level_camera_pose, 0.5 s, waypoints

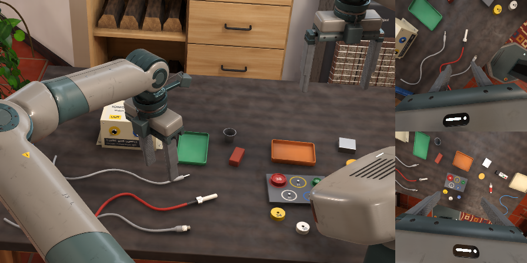R 334 702 1133, 0 100 0, 99 0 16, 128. L -37 866 1026, 12 99 8, 72 -3 -70, 61. Camera 1015, 3 60 80, 100 -5 0
R583676533500600500599500516128 L491717506512599508572497430061

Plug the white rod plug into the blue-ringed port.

L507734515518598509545500411045
